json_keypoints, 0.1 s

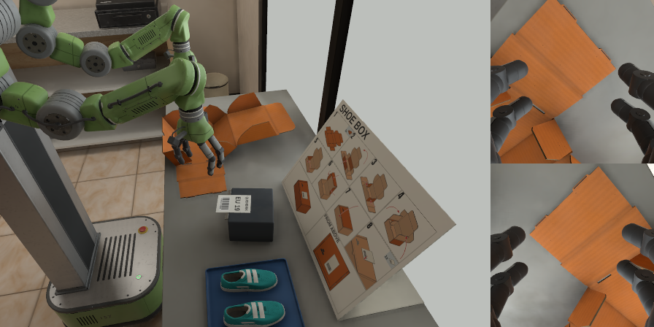R 468 -231 103, 2 3 -100, -76 65 0, 82, tips 18 -48 147, 18 51 147, -18 50 147, -18 -52 147. L 456 230 107, 3 -4 -100, 68 73 -1, 77, tips 18 47 147, 18 -46 147, -18 -46 147, -18 46 146. Base. Camera 483 -938 658, 12 77 -63, 98 -18 -2
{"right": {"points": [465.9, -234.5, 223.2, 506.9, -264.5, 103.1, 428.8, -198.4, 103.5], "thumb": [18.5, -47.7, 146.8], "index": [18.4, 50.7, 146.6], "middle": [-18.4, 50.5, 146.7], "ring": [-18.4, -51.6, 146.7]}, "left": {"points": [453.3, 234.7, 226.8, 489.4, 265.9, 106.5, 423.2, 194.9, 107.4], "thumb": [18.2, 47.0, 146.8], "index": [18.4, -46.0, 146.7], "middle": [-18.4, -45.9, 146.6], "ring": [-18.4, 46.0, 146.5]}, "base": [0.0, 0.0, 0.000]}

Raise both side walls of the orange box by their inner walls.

{"right": {"points": [466.9, -248.2, 211.6, 510.2, -272.4, 91.7, 426.2, -220.5, 91.6], "thumb": [18.5, -48.6, 146.7], "index": [18.4, 45.7, 146.6], "middle": [-18.4, 45.5, 146.7], "ring": [-18.4, -46.6, 146.7]}, "left": {"points": [453.9, 248.8, 217.3, 492.3, 274.5, 97.3, 419.0, 218.2, 97.3], "thumb": [18.2, 44.0, 146.8], "index": [18.4, -42.1, 146.7], "middle": [-18.4, -41.9, 146.6], "ring": [-18.4, 42.0, 146.5]}, "base": [-0.1, 0.0, 0.000]}
